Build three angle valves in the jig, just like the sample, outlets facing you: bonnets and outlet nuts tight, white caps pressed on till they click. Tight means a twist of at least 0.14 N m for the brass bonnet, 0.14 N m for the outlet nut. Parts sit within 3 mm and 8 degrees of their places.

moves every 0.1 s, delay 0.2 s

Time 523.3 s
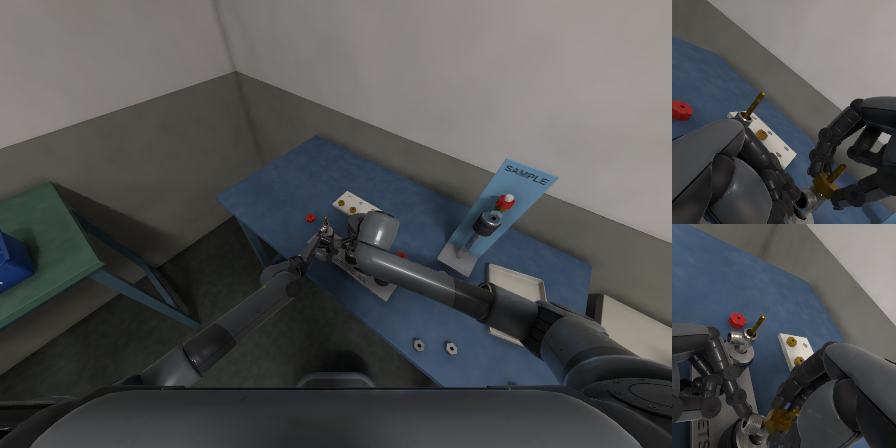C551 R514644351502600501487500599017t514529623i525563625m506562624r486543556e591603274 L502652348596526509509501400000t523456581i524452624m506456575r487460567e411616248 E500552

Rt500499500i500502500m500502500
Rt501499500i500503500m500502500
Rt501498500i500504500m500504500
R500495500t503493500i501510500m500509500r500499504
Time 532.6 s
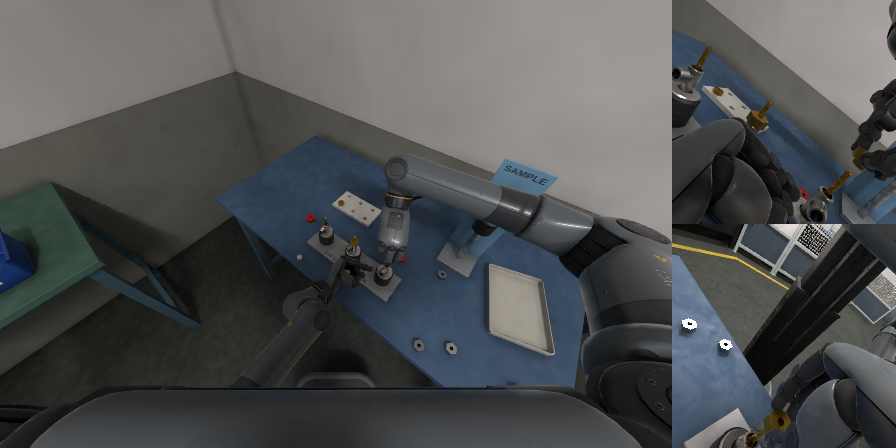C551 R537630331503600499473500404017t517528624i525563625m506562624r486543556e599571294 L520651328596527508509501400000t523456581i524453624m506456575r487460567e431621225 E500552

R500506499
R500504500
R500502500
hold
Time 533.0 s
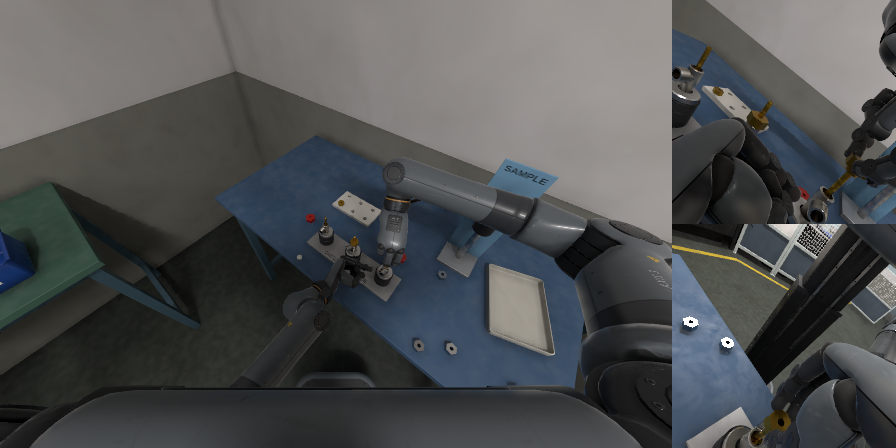C551 R537633331503600499473500404018t516528624i525563625m506562624r486543556e598572294 L520651328596527508509501400000t523456581i524453624m506456575r487460567e431621225 E500552

hold
R500503500 L504501500
R500507500 L508502500
R500510500499499500500 L510502501
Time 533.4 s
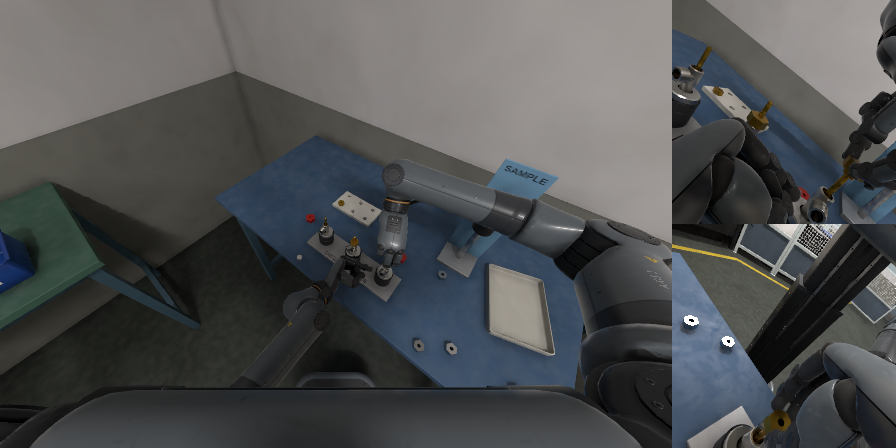C551 R537633331503600499473500404018t516528624i525563625m506562624r486543556e598573294 L520651328596527508509501400000t523456581i524453624m506456575r487460567e431621225 E500552

R500511500 L509502501
R500511500 L507502501
R500510500 L505502500
R499508499500500499500 L504501500
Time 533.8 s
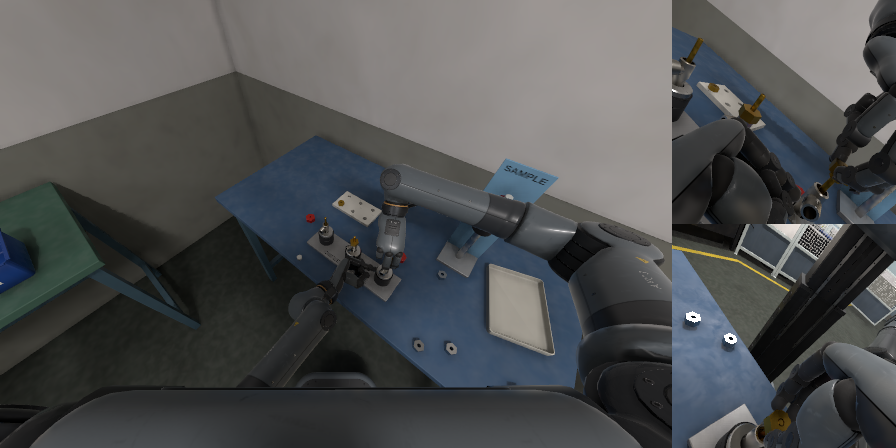C551 R537637331503600498474499403018t516528624i525563625m506562624r486543556e597575294 L524652328596527508508501400000t523456581i524453624m506456575r487460567e435622225 E500552

R500506499
R500503500 L501500500
hold
hold
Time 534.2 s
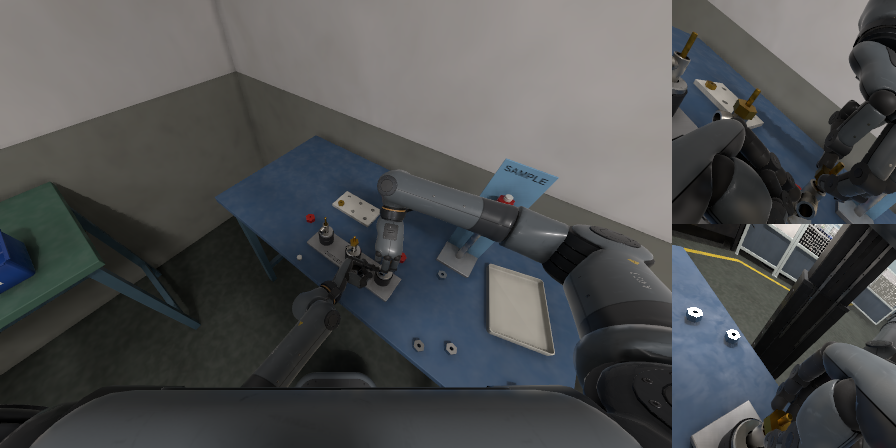C551 R537641331504600498474499403018t516528624i525563625m506562624r486543556e596576294 L526652328596527508509501400000t523456581i524453624m506456575r487460567e436622226 E500552

hold
R500500500500522500500
R500500500499544500500
R501500499499552501500t504519494i499488496e531496470
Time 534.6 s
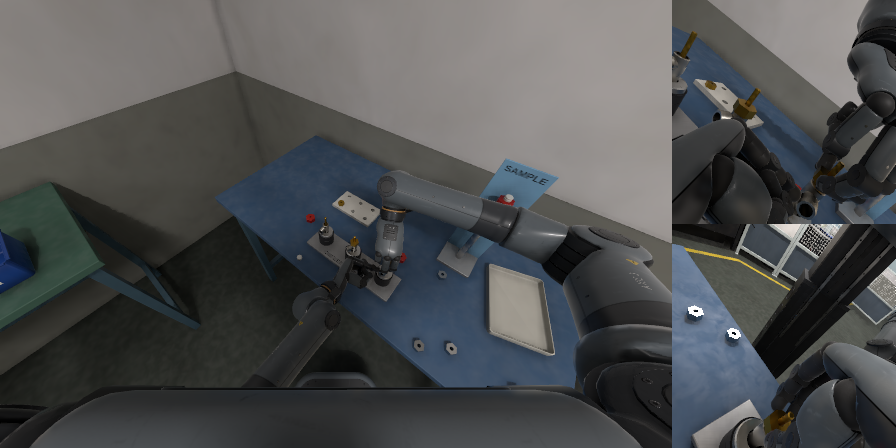C551 R537642331504600498474499403018t516528624i525563625m506562624r486543556e596576294 L526653328596527508509501400000t523456581i524453624m506456575r487460567e437622226 E500552

R501500499500553501500t504522493i499486495m500491496
R501499499500553501500t505524492i499485495m500490496
R500499499500552501500t505525491i499485494m500489495
R500499500500551500500
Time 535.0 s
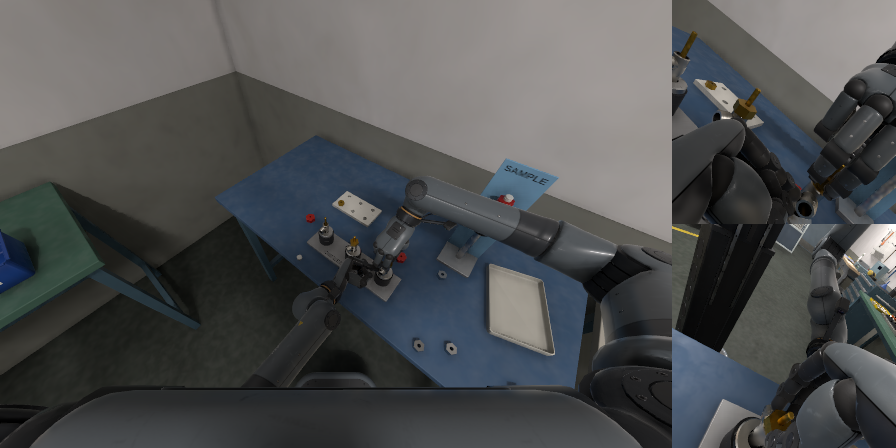C551 R537642331502600496417499445017t516528623i525563625m506561624r486543556e607575282 L526652328596527508509501400000t523456581i524452624m506456575r487460567e436622226 E500552

R500499500500550500500
R500499499500548501500e515493467
R499498498501545501500e508509466
R498498498501544500500 Li500502499
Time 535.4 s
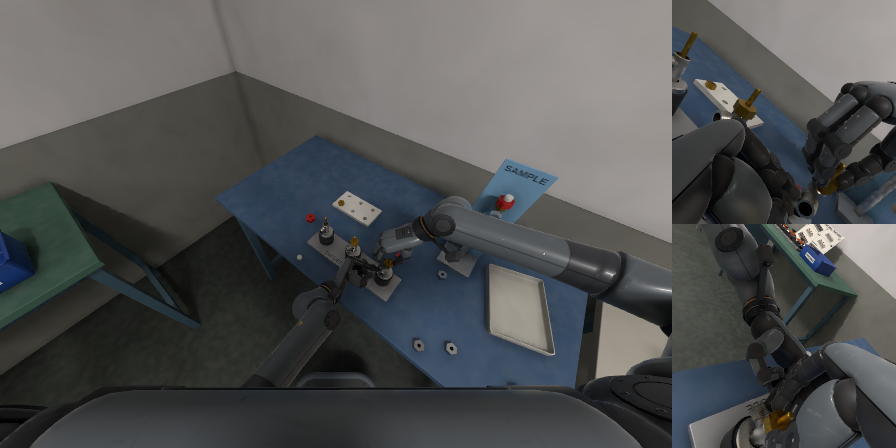C551 R538642332500600497402500519017t516529623i525563625m506561624r486543556e618570266 L526652328596527508508501400000t523456581i524452624m506456575r487460567e437622226 E500552

R498498499501544500500
R498498500501546500500
R499498500501550500500 Li500501500
R499499500501553500500 Li500499500
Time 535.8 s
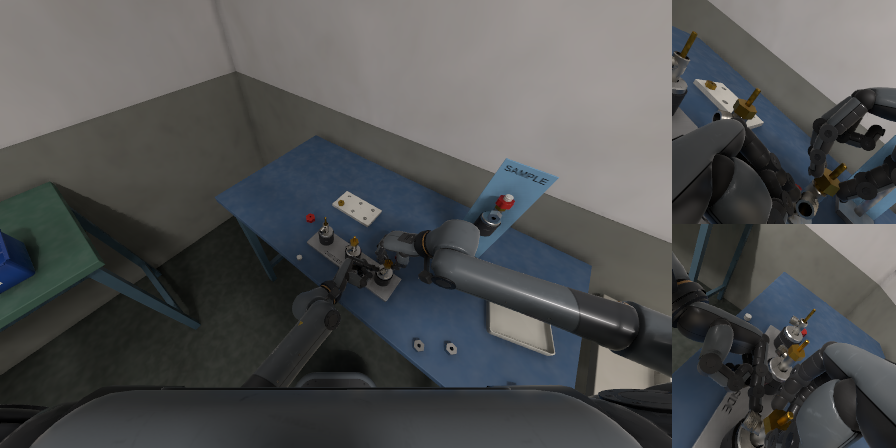C551 R537642331498600499435500576017t516529623i525563625m506561624r486543556e619579252 L526652328596527508508501400000t523456581i523453624m506456575r487460567e436622226 E500552

R499499500501553500500 Li500499500
R499499501501553499500 Li500501500
R499499501501553499500 Li500501500
R498499500500546499500e448531514
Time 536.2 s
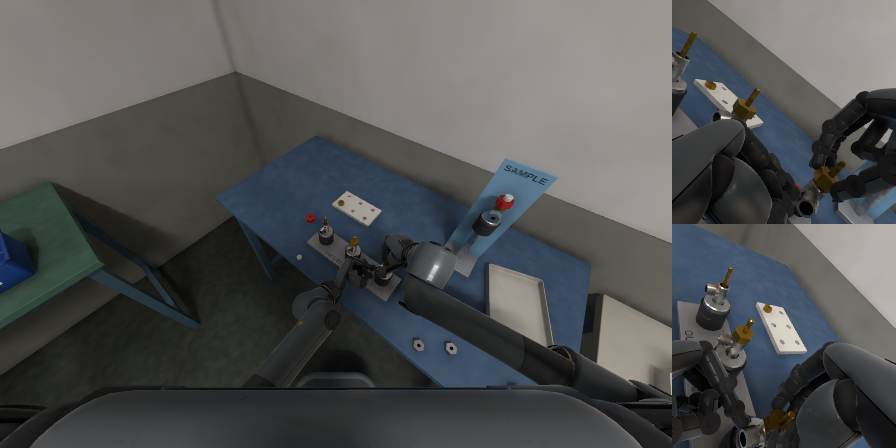C551 R537643331498600502505498600017t516529623i525563625m506561624r486543556e603603243 L526652328596527508508501400000t523456581i524453624m506456575r487460567e436622226 E500552

R498498499500526499500
R499498500500509499500
R500499500
Li500502499
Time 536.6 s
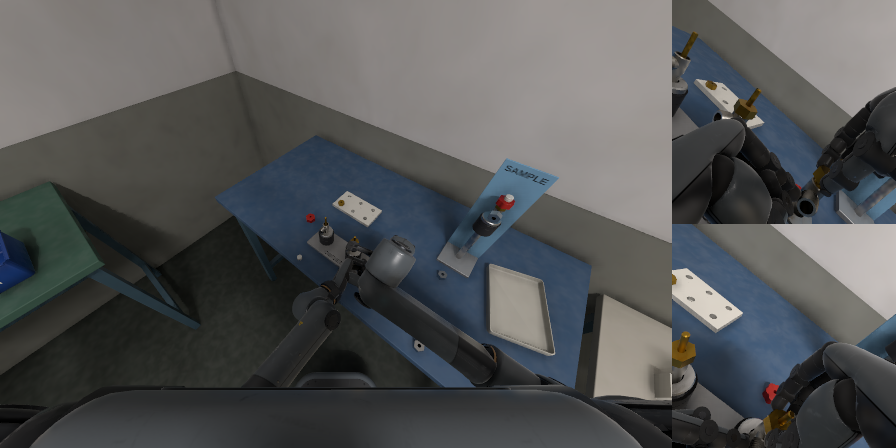C551 R537642330500600504562497578016t516529623i525563625m506561624r486543556e584616247 L526652328596527508509501400000t523456581i524452624m506456575r487460567e437622225 E500552

Rt504523493i499485495m500490496
Rt504522493m500491496
Li500501500
Rt504517495i499488496m500493497 Li500500499
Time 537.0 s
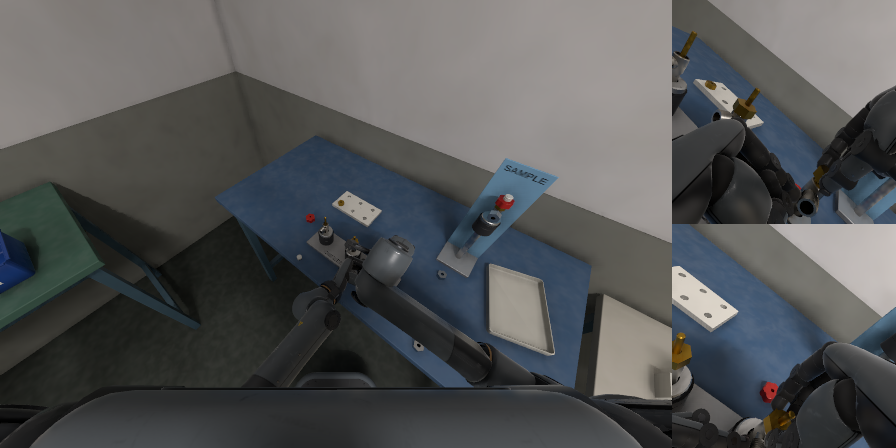C551 R536642331501600504563496577016t516529623i525563625m506561624r486543556e583616248 L526652328596527509509501400000t523456581i523453624m506456575r487460567e436622226 E500552

Rt502511498i499493498m500496499
Rt500502500i500499500m500499500 Li500502499
R500499500t500499500i500501500m500501500 Li500501500
Ri500502500m500502500 Li500496502
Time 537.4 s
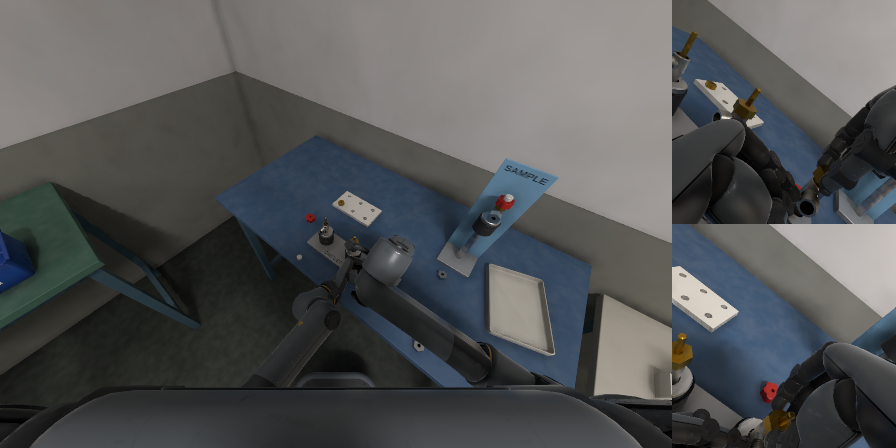C551 R536642331501600504563496577017t516528624i525563625m506561624r486543556e583616248 L526652328596527508509501400000t523456581i523453623m506456575r487460567e437622226 E500552

R500499500500491500500t500499499m500502499 Li500498501
R500499500499470499500t500498500i500502500m500503500 Li500500501
R501500499499452498500t500494500i501506500m500508500r500499503e552468492
R501500498499446498500t501495500r500499505
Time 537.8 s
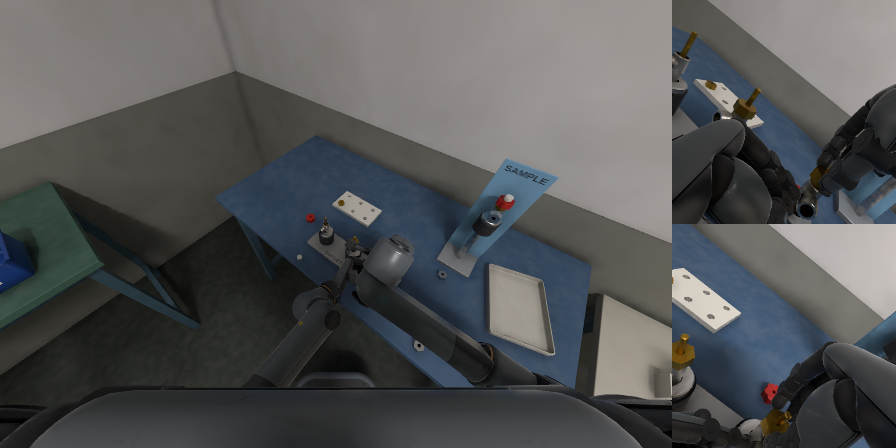C551 R536642331501600504559496581021t516527624i525565625m506563624r486543556e585616247 L526652328596527508509501400000t523456581i524451624m506456575r487460567e437622225 E500552

R500499498499445499500t501498500r500499505
R499499499498444500500r500499505
R499499499498445500500r500499505e539439521
R500499499499448500500r500499504
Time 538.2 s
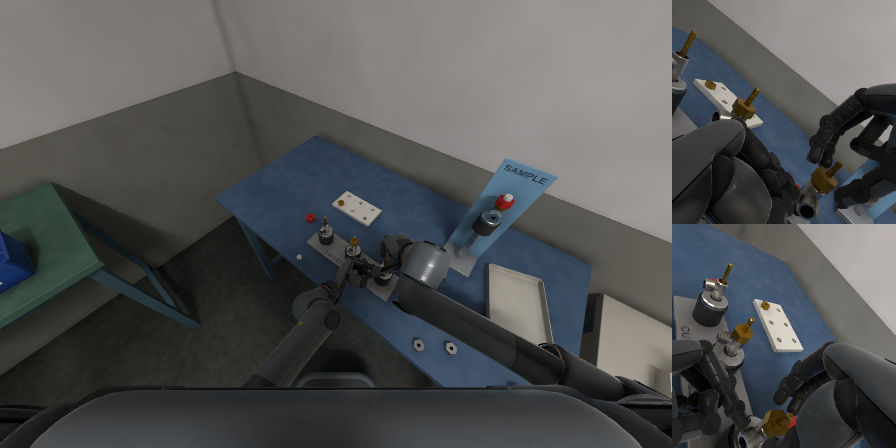C551 R536642331502600501487499599032t516522624i526570625m506570625r487542561e606599245 L526652328596527508508501400000t523456581i524452624m506456575r487460567e436622226 E500552

R502500500499452501500r500499503
R503500501499454501500
R502499502500454501500e497478533
R501499502500452500500
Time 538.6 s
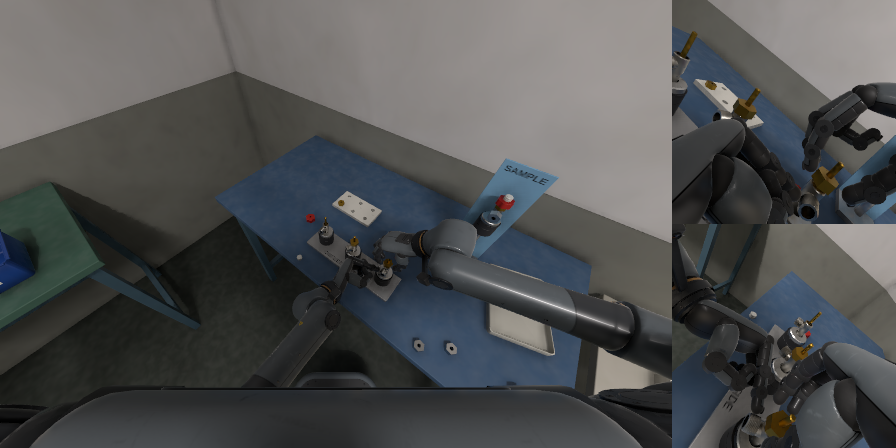C551 R537642331503600500420502560032t517522624i526571625m506571625r487540566e619575256 L526652328596527509509501400000t523456581i524452624m506456575r487460567e437622226 E500552

R500498500499448500500
R499498500498445501500
R499499500498444501500
R500500500499444500500
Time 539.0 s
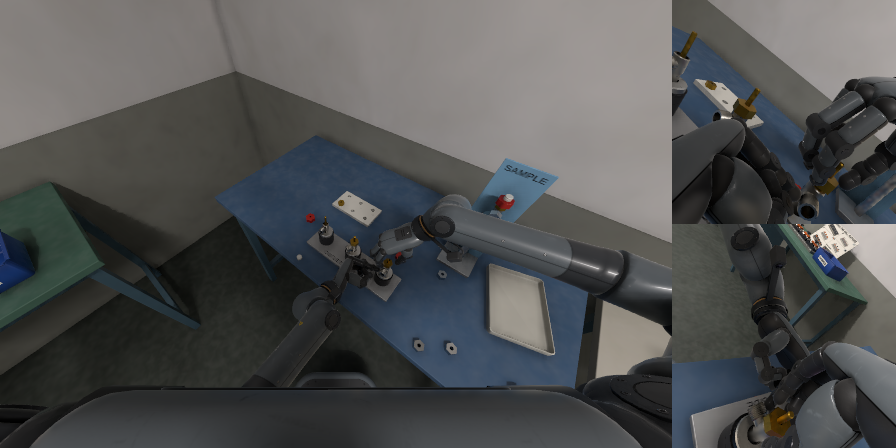C551 R538641331503600502400503492032t517522624i526571625m506571625r487540567e616571271 L526652328596527509509501400000t523456581i524452624m506456575r487460567e437622225 E500552

R500500500499444499500
R499501500499444499500
R499501500500445499500
R499502500500445499500e472486531
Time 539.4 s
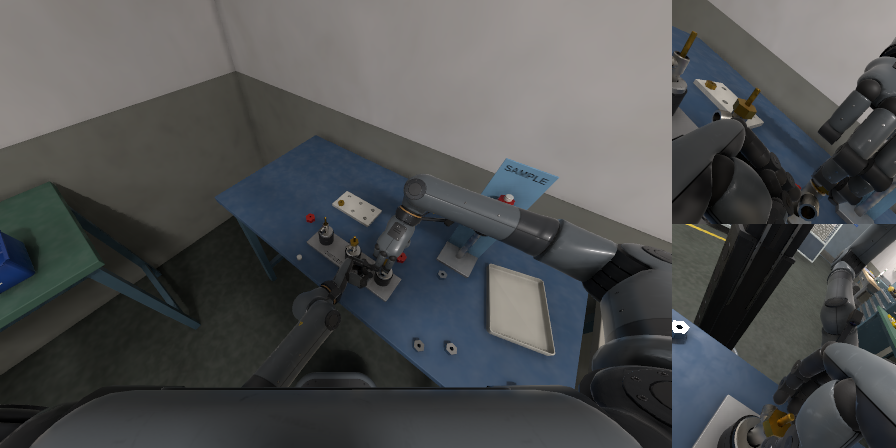C551 R537641331501600501440501420032t517522624i526571625m506571625r487540567e604575286 L526652328596527509509501400000t523456581i524452624m506456575r487460567e437622225 E500552

R499502500499444499500e473469534
R501501501499459498500e480471525
R501500500500482499500
hold
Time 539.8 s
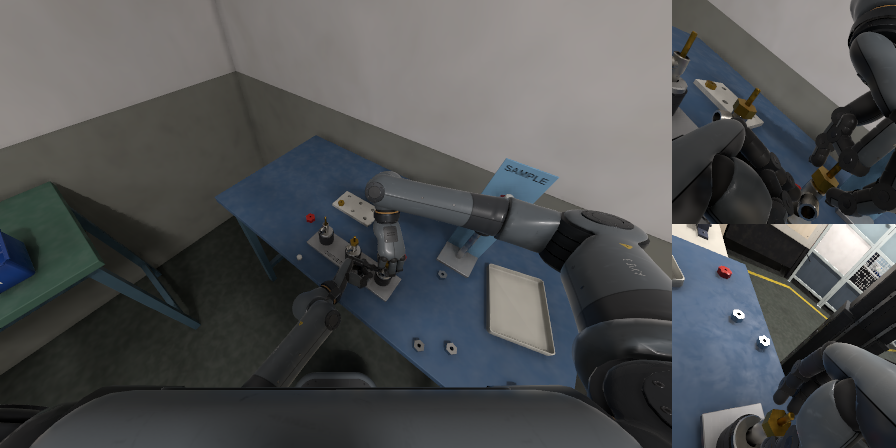C551 R537641331501600501519501402032t517522624i526571625m506571625r487540567e592570300 L526652328596527509509501400000t523456581i524452624m506456575r487460567e437622225 E500552

hold
hold
hold
Rt500504500i500495500m500497500
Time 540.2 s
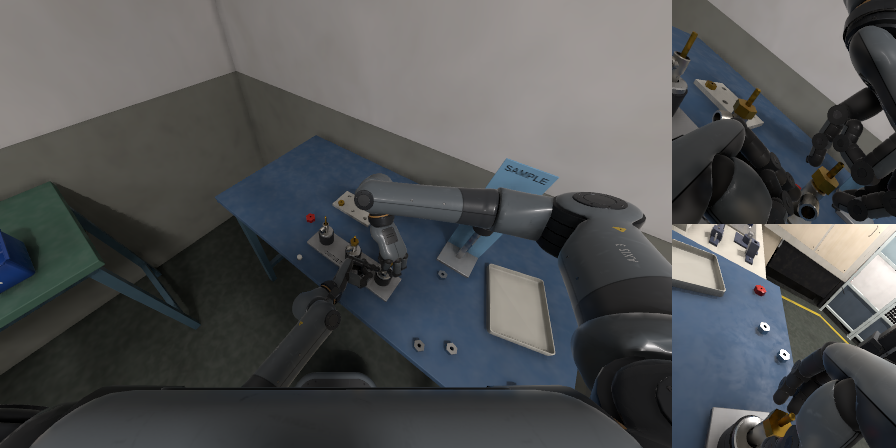C551 R537641332501600501535501406032t517523624i526571625m506571625r487540567e590566303 L526652328596527508509501400000t523456581i524452624m506456575r487460567e437622226 E500552

R500501500t500505500i499494500m500491500
Rt500505500i499494500m500495500
Rt500505500i499494500m500495500
Rt500500499i500498500m500499500
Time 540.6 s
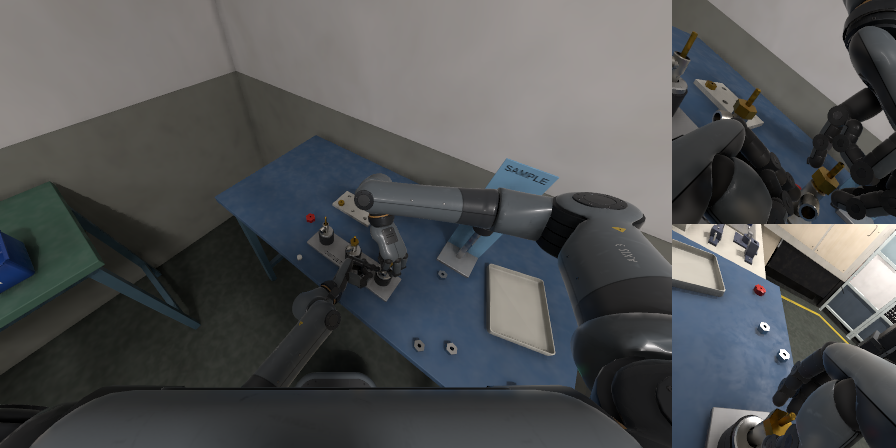C551 R537641332501600501534500406026t517525624i525567625m506568625r487540567e590566303 L526652328596527508509501400000t523456581i524452624m506456575r487460567e437622225 E500552

R500500500500504500500t501507498i500496498m500496498r500500499
R500500500500523500500t502514496i499493497m500493497r500500497
R500500500500544500500t502519495i499491497m500492497e517498489
R501499499500553500500t502519494m500492497r500500497
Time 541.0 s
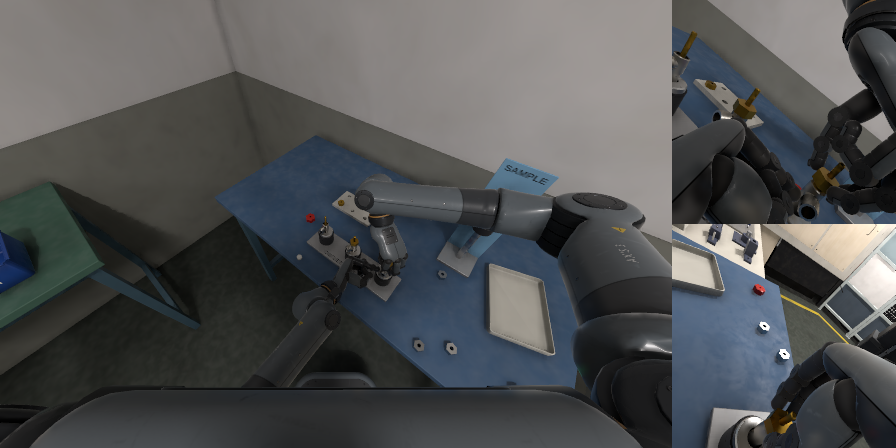C551 R537641332501600501532500405021t517527623i525564625m506564625r487540567e590567302 L526652328596527508509501400000t523456581i524452624m506456575r487460567e437622225 E500552

R501499499500555500500t502521493i499489496m500491496r500500497
R500499499500556500500t503522493i499487496m500490496r500500497
R500499499500556501500r500500497e533492468
R500499499501555501500t504522492r500500497
